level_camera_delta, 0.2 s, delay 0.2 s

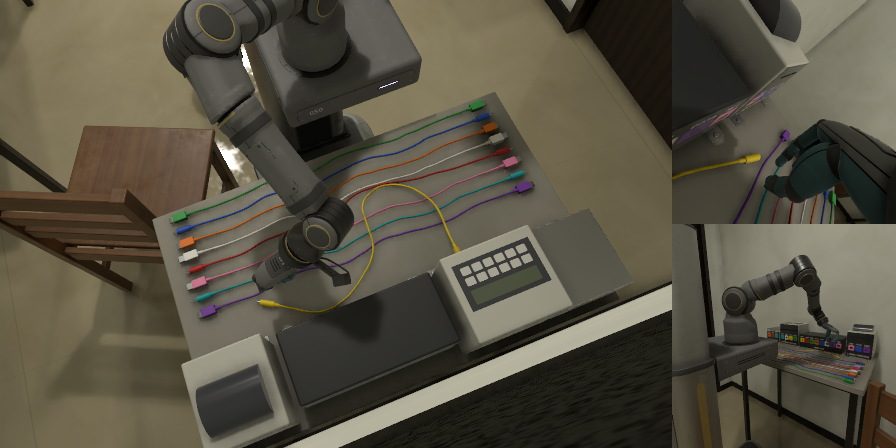R -152 895 222, -7 100 7, -91 -4 -42, 7, tips 12 25 104, 13 53 105, 5 37 62. Base. Camera 974, -5 94 35, 100 5 0

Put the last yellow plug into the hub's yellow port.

R502502495518469512501t500500500i500500500m500500500
